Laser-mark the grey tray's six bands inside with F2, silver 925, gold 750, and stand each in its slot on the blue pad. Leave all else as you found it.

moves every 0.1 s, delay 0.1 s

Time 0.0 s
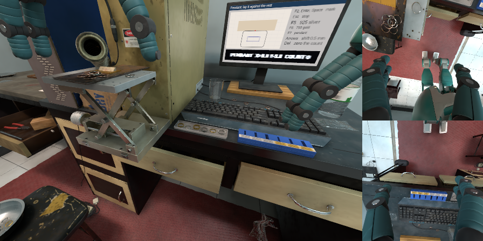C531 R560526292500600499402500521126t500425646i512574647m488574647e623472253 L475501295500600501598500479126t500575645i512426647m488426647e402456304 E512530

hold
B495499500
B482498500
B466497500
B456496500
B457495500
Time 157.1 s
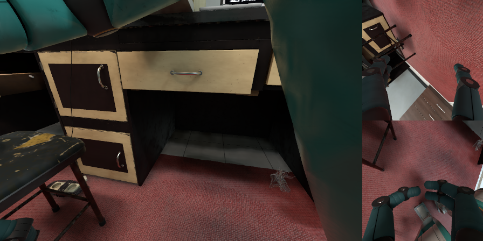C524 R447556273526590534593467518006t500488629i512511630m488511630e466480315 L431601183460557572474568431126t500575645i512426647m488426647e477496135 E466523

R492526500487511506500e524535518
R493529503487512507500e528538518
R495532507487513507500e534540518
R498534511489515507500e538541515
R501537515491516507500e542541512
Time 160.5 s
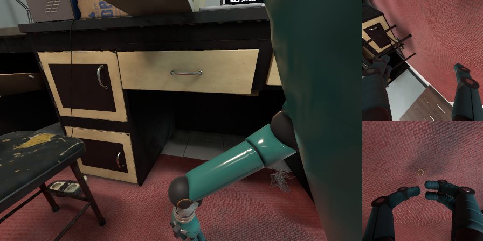C524 R503633317508600503579496439007t500487629i512512630m488511630e560533319 L431601183460557572474568431126t500575645i512426647m488426647e477496135 E466523

R502521506
R502520505
R502517504
R501510502501501500500
hold
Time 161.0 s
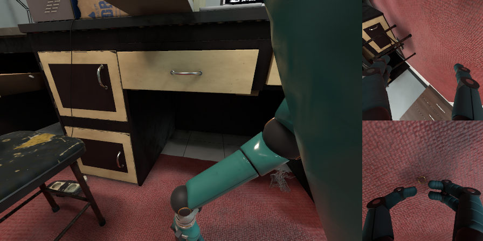C524 R504644319508600503579496439020t500481629i512518630m488518630e555536317 L431601183460557572474568431126t500575645i512426647m488426647e477496135 E466523

R500500500500500500500
hold
hold
hold
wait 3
R502506502
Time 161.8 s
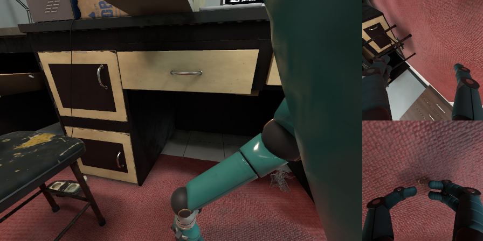C524 R504646320508600504579496438020t500481629i512518630m488518630e555536316 L431601183460557572474568431126t500575645i512426647m488426647e477496135 E466523

R503513504
R502514504
R502511503
R502509501
R501507501
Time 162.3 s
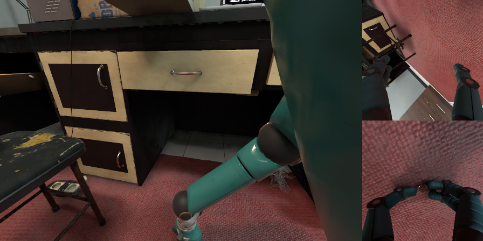C524 R506652321508600504579496438020t500481629i512518630m488518630e552538315 L431601183460557572474568431126t500575645i512426647m488426647e477496135 E466523

R500506500
R500505500
R500503500
hold
Rt500499501m500500501
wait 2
Rt500499502m500500502
R502501500
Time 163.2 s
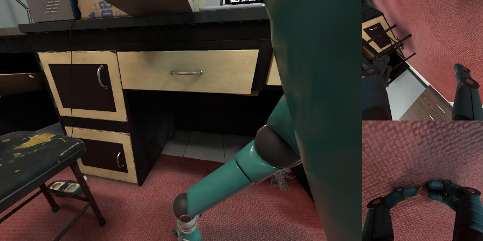C524 R505654321508600504579496438020t500481629i512518630m488518630e550539314 L431601183460557572474568431126t500575645i512426647m488426647e477496135 E466523

hold
R502502500
Rt500498501
Rm500501501
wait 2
Rt500504501i500495501m500495501
Rt500505500i500495500
Ri500495500m500495500
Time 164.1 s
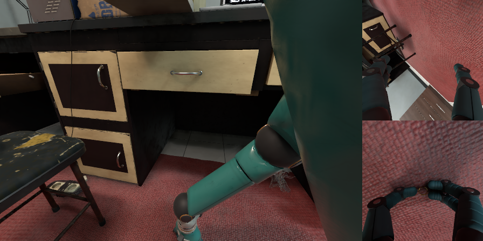C524 R506653321508600504579496438017t500482630i512516631m488516630e550539314 L431601183460557572474568431126t500575645i512426647m488426647e477496135 E466523

Rt500504500i500496500m500496500
Rt500499500i500499500m500499500
Rt500501499i500499499m500498499
Rt500502498i500499498m500496498
Rm500497499
R501500500i500498499m500496499
R501499500t500503499
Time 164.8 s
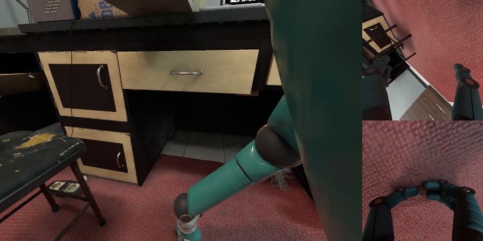C524 R506654321508600504579496438012t500484629i512511629m488514630e550539314 L431601183460557572474568431126t500575645i512426647m488426647e477496135 E466523

R501497500
R501495500
R500494500m500495498
R500492500
R500491500i500499500
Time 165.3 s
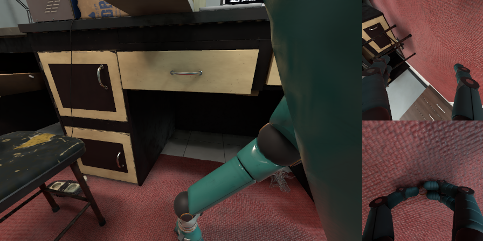C524 R506652321508600504579496438011t500485629i512510629m488514631e552538315 L431601183460557572474568431126t500575645i512426647m488426647e477496135 E466523

R500491500
R499494500
R500497501
hold
R500500500
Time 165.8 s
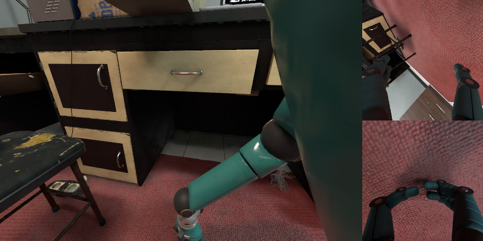C524 R506648321508600504579496438010t500485629i512509629m488514631e554537316 L431601183460557572474568431126t500575645i512426647m488426647e477496135 E466523

hold
hold
R500493500
R500485500
R500481500
R501479499
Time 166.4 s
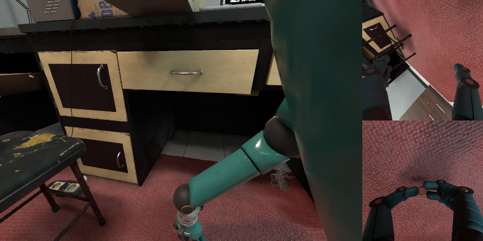C524 R506644321508600504579496438010t500485629i512509629m488514631e556535318 L431601183460557572474568431126t500575645i512426647m488426647e477496135 E466523

R502479497
R504479495
R506476491
R507474488
R509473486
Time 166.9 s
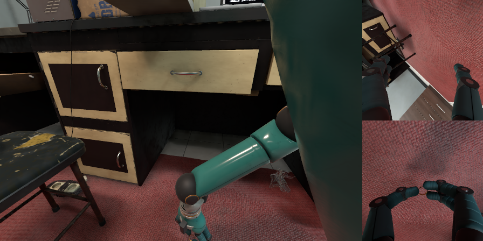C524 R508631318508600504579496438010t500485629i512509629m488514631e564530321 L431601183460557572474568431126t500575645i512426647m488426647e477496135 E466523

R511473484
R511473483e519491499
R511474484
R509479487
R506484490
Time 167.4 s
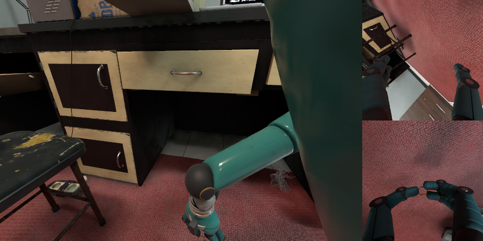C524 R513617310508600504579496438010t500485629i512509629m488514631e574524322 L431601183460557572474568431126t500575645i512426647m488426647e477496135 E466523

R504492494
R501498498
R500500500
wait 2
R500498500 L500499500
R500495500e500494501 L500496500e499496498
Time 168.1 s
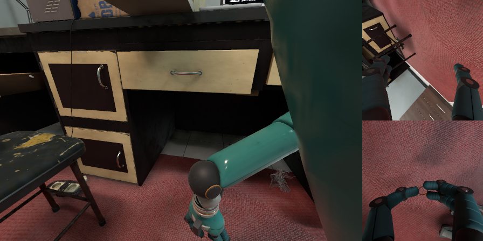C524 R515613308508600504579496438010t500485629i512509629m488514631e576523322 L431601183460557572474568431126t500575645i512426647m488426647e477496135 E466523

R500492501e499489501 L500492500e499492497
R500489501e499486501 L500489500e500490497
R500486500e499484500 L499486500e501488497
R500482500e499480499 L499482500e501484496
R499479501t500503499m500494497e499476499 L499479500501500501500e501482495
